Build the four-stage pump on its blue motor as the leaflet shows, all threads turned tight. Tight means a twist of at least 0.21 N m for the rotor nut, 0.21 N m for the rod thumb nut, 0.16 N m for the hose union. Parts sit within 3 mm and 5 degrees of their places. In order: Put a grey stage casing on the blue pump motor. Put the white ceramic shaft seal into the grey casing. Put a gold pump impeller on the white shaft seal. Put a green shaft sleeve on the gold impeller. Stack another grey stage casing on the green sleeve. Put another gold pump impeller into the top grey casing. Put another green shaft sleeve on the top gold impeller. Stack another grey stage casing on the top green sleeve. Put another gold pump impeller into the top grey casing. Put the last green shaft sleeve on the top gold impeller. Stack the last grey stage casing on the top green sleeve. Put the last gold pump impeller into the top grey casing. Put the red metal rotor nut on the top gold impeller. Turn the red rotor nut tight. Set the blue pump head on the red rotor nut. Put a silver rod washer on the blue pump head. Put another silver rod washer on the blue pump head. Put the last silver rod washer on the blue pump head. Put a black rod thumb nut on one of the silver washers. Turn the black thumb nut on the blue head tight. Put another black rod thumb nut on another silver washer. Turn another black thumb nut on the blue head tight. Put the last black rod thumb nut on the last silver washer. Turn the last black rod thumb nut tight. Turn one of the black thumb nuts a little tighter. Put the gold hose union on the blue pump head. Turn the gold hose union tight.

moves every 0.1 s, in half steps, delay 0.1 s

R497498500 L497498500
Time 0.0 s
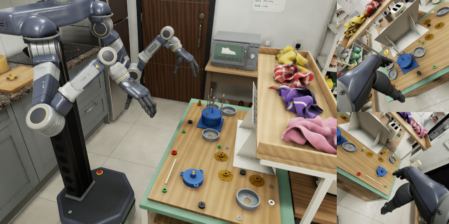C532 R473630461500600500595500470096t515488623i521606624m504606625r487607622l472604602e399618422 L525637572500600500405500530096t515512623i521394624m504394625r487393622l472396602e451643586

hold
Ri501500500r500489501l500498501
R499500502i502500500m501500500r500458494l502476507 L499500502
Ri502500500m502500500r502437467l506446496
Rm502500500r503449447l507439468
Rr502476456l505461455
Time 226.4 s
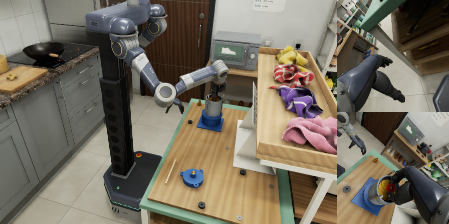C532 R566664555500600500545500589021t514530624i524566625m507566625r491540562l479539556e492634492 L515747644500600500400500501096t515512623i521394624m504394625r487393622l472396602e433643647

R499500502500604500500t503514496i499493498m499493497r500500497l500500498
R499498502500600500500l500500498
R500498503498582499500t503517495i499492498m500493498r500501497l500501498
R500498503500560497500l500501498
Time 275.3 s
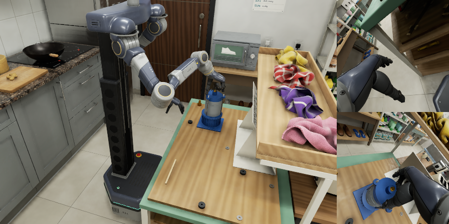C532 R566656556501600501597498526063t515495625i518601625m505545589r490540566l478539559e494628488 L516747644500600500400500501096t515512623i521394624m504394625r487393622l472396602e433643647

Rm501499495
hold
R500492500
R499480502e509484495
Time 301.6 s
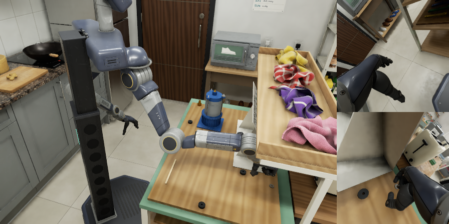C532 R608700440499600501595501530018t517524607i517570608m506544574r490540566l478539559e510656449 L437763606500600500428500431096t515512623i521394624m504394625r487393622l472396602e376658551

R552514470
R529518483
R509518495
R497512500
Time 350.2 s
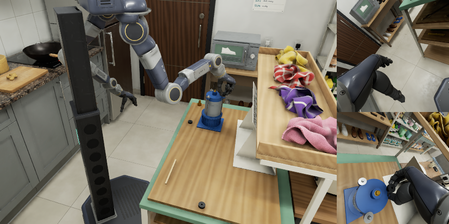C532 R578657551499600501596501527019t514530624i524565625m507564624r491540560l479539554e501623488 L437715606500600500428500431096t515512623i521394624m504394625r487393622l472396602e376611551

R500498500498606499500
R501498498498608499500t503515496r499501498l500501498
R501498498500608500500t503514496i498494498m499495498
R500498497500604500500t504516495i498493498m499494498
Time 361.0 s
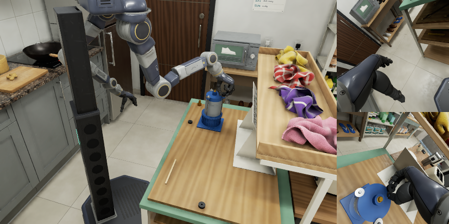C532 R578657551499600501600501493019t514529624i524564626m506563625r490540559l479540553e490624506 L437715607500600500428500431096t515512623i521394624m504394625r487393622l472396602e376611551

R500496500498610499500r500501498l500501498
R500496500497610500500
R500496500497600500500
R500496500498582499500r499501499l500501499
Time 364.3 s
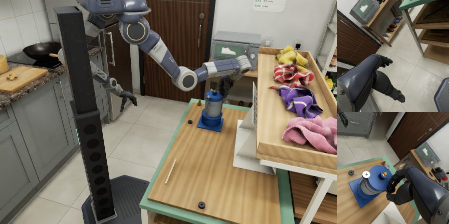C532 R578657551500600500480500598022t515528625i524565626m507566625r490541566l479539560e518611495 L437715606500600500428500431096t515512623i521394624m504394625r487393622l472396602e376610551

R498498499500524500500t500501500i500498500m500499500
R498500499500550500500t501508498i499496499m500497499r500500499l500500499
R498500499500578500500t502515495i499493497m500494497r500500497l501500497
R498500499498598499500t502517495i498492497m499492497
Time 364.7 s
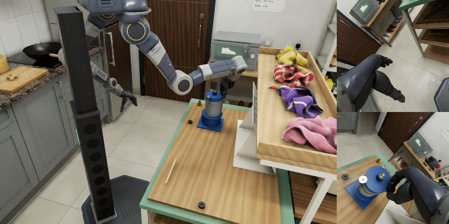C532 R578657551499600500516500599020t515529625i524564626m507565625r490541565l479539558e509618493 L437715606500600500428500431096t515512623i521394624m504394625r487393622l472396602e376610551

R498498499498604499500t502514496m499494498r500500497l501501497
R497498500501604498500t502516495i498491497m500492497r500500497l501501497
R499498502501606498500m500492497e438520535
R500498500500606500500t502517495r500500497l500500498e444508563
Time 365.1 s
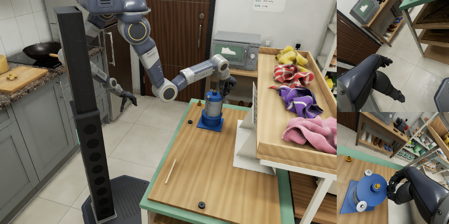C532 R578657551500600500581500558019t515530624i524563625m506565625r490541561l479540555e494625496 L437715606500600500428500430096t515512623i521394624m504394625r487393622l472396602e376610551

R498498499500606500500r500500497l500500498e464496566
R498498499500606500500
R498498499500606500500r499501497l500501498
R500498497499608502500
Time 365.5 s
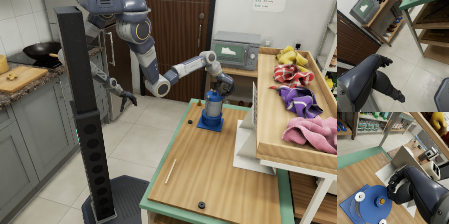C532 R578657551500600501598500482019t514530624i524563625m506564625r490541558l479540552e490623509 L437715607500600500428500431096t515512623i521394624m504394625r487393622l472396602e376611551

R500498497499608502500
R498498499498608499500
R497498497498592499500t503517495r500501499l500501499
R497498497500568500500t503514496i499493498m500494498
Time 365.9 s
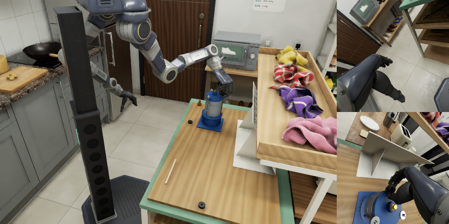C532 R578657551500600500564500423019t514530624i524564625m506565625r490541557l479541552e497613521 L437715607500600500428500431096t515512623i521394624m504394625r487393622l472396602e376610551

R498496496500520500500t501506499i499497499m500497499
R498498496500470500500t500499500i500501500m500501500r500499501l500499501
R498498496500430500500t500498500i500502500m500502500
R498498499502406501500t499497500i500503500m500503500
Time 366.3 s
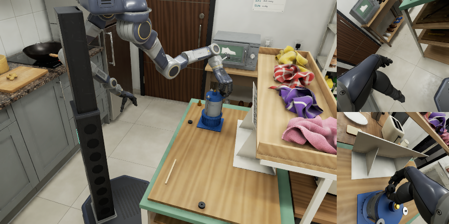C532 R578657551500600500562500422022t515528625i524565625m506565625r490541557l478541551e500609524 L437715607500600500428500431096t515512623i521394624m504394625r487393622l472396602e376610551

R498500499500394500500m500503500
R500500497501392498500m500501500
R500500497501394498500t500499500i500501500l501500501
R500498497501396498500r500500501
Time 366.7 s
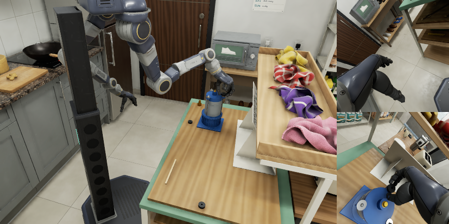C532 R578657551499600500600501499027t514526625i524567625m506568625r490541557l478541552e489624506 L437715606500600500428500431096t515512623i521394624m504394625r487393622l472396602e376610551

R500498500501398498500r500498503l501499504e516512439
R500498500503400500500r500499506l500499503e540502435
R498500496502400501500m500501500
R498500496502398501500l500500502
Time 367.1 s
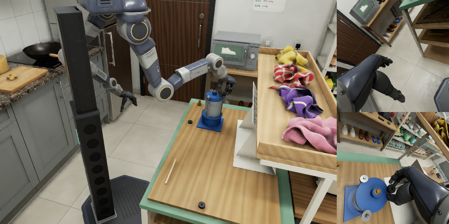C532 R578657551500600499573501568027t514526625i524568625m506568625r490539563l478540555e495625495 L437715606500600500428500431096t515512623i521394624m504394625r487393622l472396602e376610551

R498498499502396501500r500500502
R500498500502394501500r500500502
R500498500502402501500t501506500i500495500m500495500r500501502l501499503
R500496497502422501500
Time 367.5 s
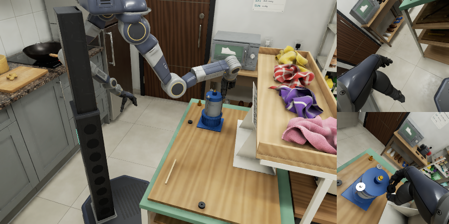C532 R578657551500600500505500600026t515526625i524567625m506568625r490540565l478539557e511616495 L437715607500600500428500431096t515512623i521394624m504394625r487393622l472396602e376610551

R498496496502458501500t500501500i500495500m500495500
R498496499501508498500m500495500
R497498500500554500500t499508498i499497499m500497499
R497498497500588500500t500516496i498494498m500495497r500500497l500501498
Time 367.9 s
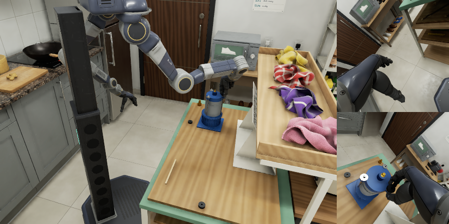C532 R578657551500600500505500600022t515527625i524563626m506564626r490540566l479539559e511616495 L437715607500600500428500431096t515512623i521394624m504394625r487393622l472396602e376610551

R497500497500602500500t502516496l501500497
R498498499500604500500m500493497r500500497l501500497
R500498500500604500500t503516495i499492498m500491497r500500497l501500497e438524516
R500498500500606500500t503517494i499491497m500490496r500500497e442514543
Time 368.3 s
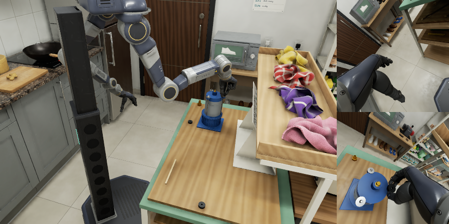C532 R578657551499600500574500568020t515530624i524563625m506565625r490540562l479539556e495625496 L437715606500600500428500431096t515512623i521394624m504394625r487393622l472396602e376610551

R500498500498608499500r500500497l500500498e451502561
R498498499498606499500t502518495r500500497l500500498
R498498499500604500500l500500498
R498498499500606500500r500501497l500501498
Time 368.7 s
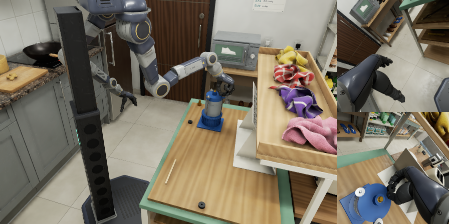C532 R578657551500600501600500495019t515530624i524563625m507564625r490540559l479539553e489624507 L437715607500600500428500431096t515512623i521394624m504394625r487393622l472396602e376610551

R498498499499608502500
R498498499499610502500
R498498499498604499500
R498498499498584499500r499501499l500501499
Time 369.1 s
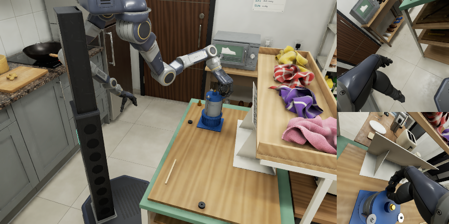C532 R578657551500600500565500424019t515530625i524563625m507564625r490541557l479540552e498612523 L437715607500600500428500431096t515512623i521394624m504394625r487393622l472396602e376610551

R498496496500552500500t502512497i499495499m499494498r500501499
R498496496500504500500t501503500i500499500m500498500r501500500l500500501
R498498496500460500500t500499500i500501500m500501500r500499501l500499501
R497498497500426500500t500498500i500502500m500503500e450560457
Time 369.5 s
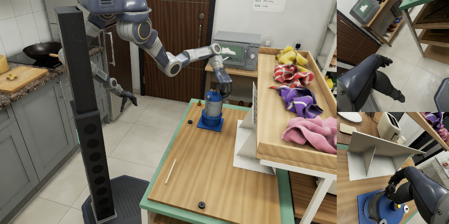C532 R578657551500600500559500419021t516528625i524564625m506565626r491541557l478540552e500610524 L437715607500600500428500431096t515512623i521394624m504394625r487393622l472396602e376610551

R497500497500406500500t499497500i500503500m500504500
R500500497500400500500i500503500m500503500
R500500497500398500500m500501500
R498500499500398500500t500498500r500500501l501500501
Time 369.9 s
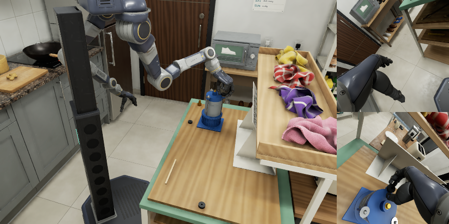C532 R578657551499600500598500480028t515525625i524568625m506569626r490541557l478540552e490622511 L437715606500600500428500431096t515512623i521394624m504394625r487393622l472396602e376610551

R498498499501406498500t500508499i499495500m500494500r500500509l501499507
R500498497501426498500
R500498497500454500500i500494500m500494500r500500506
R498500499502498501500t499503499i500498499m500499499
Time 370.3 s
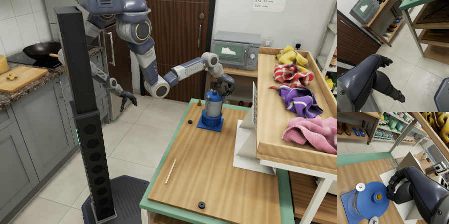C532 R578657551500600500594500534022t516528625i524565626m506565626r490540566l479539559e488625503 L437715606500600500428500431096t515512623i521394624m504394625r487393622l472396602e376611551

R498500499502542501500t499510497i499495498m500496498r500500499l500500499
R498500499500574500500t500517495i498493498m500494497r500500497l500500497
R498500499500594500500t503519494i498492498m499492497l501500497
R498498499500600500500i499491498m499492497r500500497
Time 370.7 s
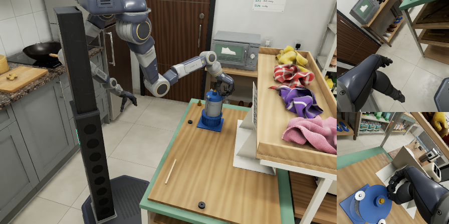C532 R578657551500600501599501486020t514530624i524564626m506564625r490540563l479539557e489623509 L437715607500600500428500431096t515512623i521394624m504394625r487393622l472396602e376611551

R498500499500602500500r500500497l501501498
R500500497500602500500i499490497m500492497l501501498
R500498497500594500500r500500497l500500498
R500498497499576502500i498491497l500500498
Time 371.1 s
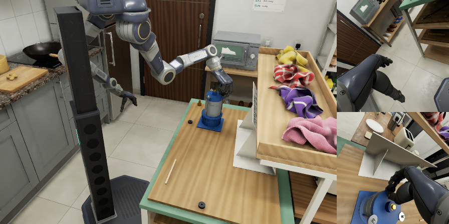C532 R578657551500600500563500422019t514530624i524564626m506564625r490540560l479540554e498611524 L437715607500600500428500431096t515512623i521394624m504394625r487393622l472396602e376611551

R500498497500552500500r500501497l500500498
R497498497500526500500
hold
Rt504518495r499501498l500501499
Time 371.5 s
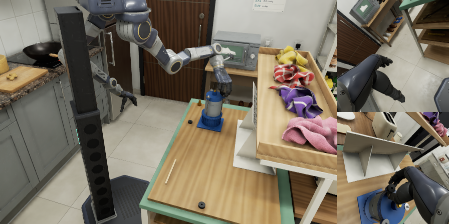C532 R578657551500600500542500409019t514530624i524564625m506564625r491541558l479540552e503604528 L437715607500600500428500431096t515512623i521394624m504394625r487393622l472396602e376610551

hold
Rt502512497i499494498m500495498r500501499
R500498497t500503500i500498500m500499500r501500501l500499501
R500498497500492500500t500499500i500501500m500501500r501499501
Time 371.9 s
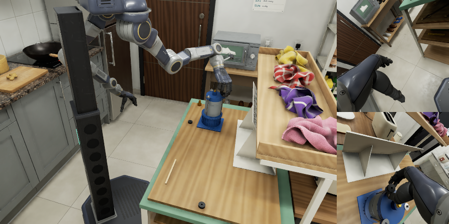C532 R578657551500600500543500410020t515529625i524565625m506564625r490542557l479540552e503604528 L437715607500600500428500431096t515512623i521394624m504394625r487393622l472396602e376610551

R498498499500470500500t500498500i500502500m500502500r500499501
R498500499500444500500t500497500i500504500m500504500
R500500497501416498500
R497498497501400498500t500498500
